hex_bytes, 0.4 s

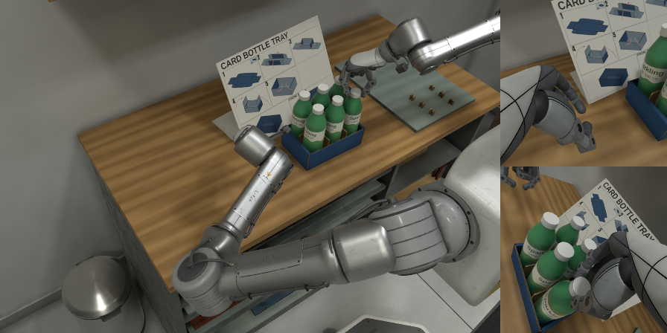R 316 900 1080, -1 100 1, -95 -1 31, 23, tips 15 27 134, 26 66 136, 6 66 136, -11 47 60. L 44 974 905, 36 91 23, 53 0 -85, 6, tips 17 -35 122, 18 -66 123, 7 -47 80, -11 -43 71. Base. Camera 1115, 1 75 66, 100 -1 0

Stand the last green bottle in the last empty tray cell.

8048037DD800800800C1C7F36988678288C78427FF8A8844800800800800800800800800800F12800800800800800800800800800800800800800800800
